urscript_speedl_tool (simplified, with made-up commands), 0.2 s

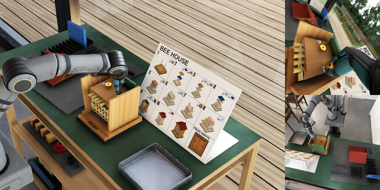R -81 945 1281, -1 100 0, 17 1 99, 11, tips 13 22 104, 13 54 105, 6 37 55. Base. Camera 1131, 0 60 80, 100 -1 0

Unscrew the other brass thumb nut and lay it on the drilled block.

speedl(in_tool([0.038, 0.035, 0.015, -0.02, -0.03, 1.26]), a=5)
rq_move(255)
set_thumb([0.000, 0.005, 0.000])
set_index([0.000, 0.000, 0.000])
set_middle([0.000, 0.000, 0.005])
set_base([0.000, 0.000, 0.00])
